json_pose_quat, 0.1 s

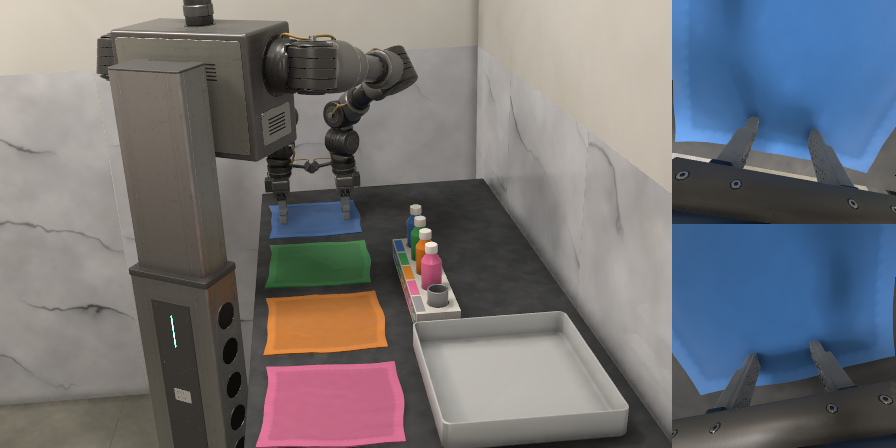R 496 -102 18, 0 0 -100, 86 51 0, 60. L 408 50 19, 0 0 -100, -87 -50 0, 59. Base. Camera -1403 -1081 855, 82 43 -38, 45 -89 -5
{"right": {"position": [0.496, -0.102, 0.018], "rotation": [0.001, -0.496, -0.868, -0.002], "gripper": 0.060}, "left": {"position": [0.408, 0.050, 0.019], "rotation": [0.001, 0.866, -0.499, -0.001], "gripper": 0.059}, "base": [0.000, 0.000, 0.000]}

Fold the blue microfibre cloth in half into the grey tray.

{"right": {"position": [0.497, -0.102, 0.017], "rotation": [0.000, -0.496, -0.868, -0.003]}, "left": {"position": [0.408, 0.050, 0.017], "rotation": [0.001, 0.867, -0.499, 0.000]}}
